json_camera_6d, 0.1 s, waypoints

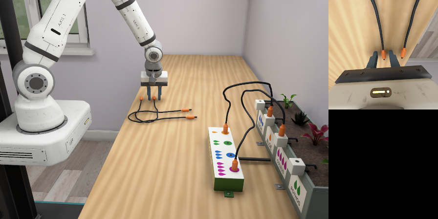R -43 -55 1227, -1 77 64, -100 2 -4, 32. Base. Camera 464, 0 -91 -41
{"arm": {"position": [-0.043, -0.055, 1.227], "rotation": [0.038, 0.641, -0.766, -0.999, 0.016, -0.036], "gripper": 0.032}, "base": [0.000, 0.000, 0.000]}

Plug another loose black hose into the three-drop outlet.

{"arm": {"position": [-0.044, -0.055, 1.227], "rotation": [0.039, 0.642, -0.766, -0.999, 0.022, -0.033], "gripper": 0.000}, "base": [0.000, 0.000, 0.000]}
